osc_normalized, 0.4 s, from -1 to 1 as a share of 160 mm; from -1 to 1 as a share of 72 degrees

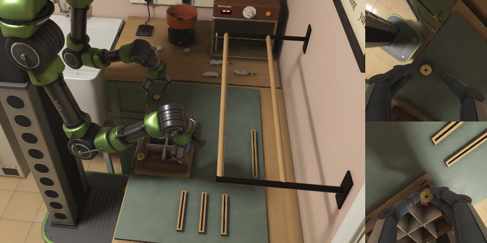R 494 -216 99, -2 -4 -100, -51 -86 4, 16, tips 0 -18 145, 12 15 146, -12 15 146. L 334 178 48, -4 -2 -100, 84 54 -5, 51, tips 0 35 146, 12 -33 147, -12 -33 147. Base. Camera 575 -1070 1091, -7 72 -69, 99 11 1

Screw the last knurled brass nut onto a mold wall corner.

[0.000, -0.008, -0.049, 0.000, 0.000, 0.000, 0.98, 0.000, 0.000, 0.000, 0.000, 0.000, 0.000, 0.000, 0.000, 0.000, -0.007, -0.002, -0.047, 0.000, 0.000, 0.000, 0.35, 0.000, -0.032, -0.001, 0.000, 0.033, 0.000, 0.000, 0.035, -0.001, 0.000, 0.000, 0.000]
